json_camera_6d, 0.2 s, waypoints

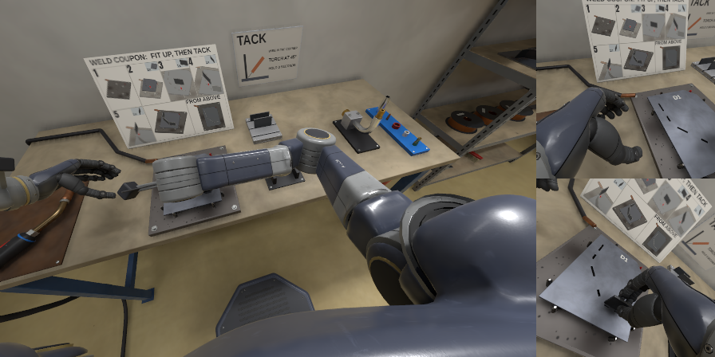R -196 25 526, -2 55 84, -29 -81 52, 0, tips 15 40 124, 24 54 125, 6 54 125, -10 42 56, -22 42 51. L -422 11 488, 57 30 77, 33 77 -55, 64, tips 15 -7 124, 21 -86 126, 4 -86 125, -12 -87 122, -27 -89 109. Base. Camera 509, 0 -58 -81
{"right": {"position": [-0.196, 0.025, 0.526], "rotation": [-0.957, 0.233, -0.170, -0.288, -0.805, 0.518], "gripper": 0.000, "thumb": [0.015, 0.040, 0.124], "index": [0.024, 0.054, 0.125], "middle": [0.006, 0.054, 0.125], "ring": [-0.010, 0.042, 0.056], "little": [-0.022, 0.042, 0.051]}, "left": {"position": [-0.422, 0.011, 0.488], "rotation": [0.753, -0.567, -0.334, 0.333, 0.767, -0.549], "gripper": 0.064, "thumb": [0.015, -0.007, 0.124], "index": [0.021, -0.086, 0.126], "middle": [0.004, -0.086, 0.125], "ring": [-0.012, -0.087, 0.122], "little": [-0.027, -0.089, 0.109]}, "base": [0.000, 0.000, 0.000]}

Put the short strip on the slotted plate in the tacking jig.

{"right": {"position": [-0.196, 0.029, 0.531], "rotation": [-0.957, 0.235, -0.167, -0.288, -0.803, 0.522], "gripper": 0.000, "thumb": [0.017, 0.055, 0.118], "index": [0.022, 0.045, 0.122], "middle": [0.005, 0.048, 0.122], "ring": [-0.010, 0.042, 0.056], "little": [-0.021, 0.041, 0.052]}, "left": {"position": [-0.422, 0.011, 0.488], "rotation": [0.760, -0.561, -0.327, 0.329, 0.767, -0.551], "gripper": 0.063, "thumb": [0.017, -0.006, 0.124], "index": [0.021, -0.086, 0.126], "middle": [0.004, -0.086, 0.125], "ring": [-0.013, -0.087, 0.121], "little": [-0.028, -0.088, 0.109]}, "base": [0.000, 0.000, 0.000]}
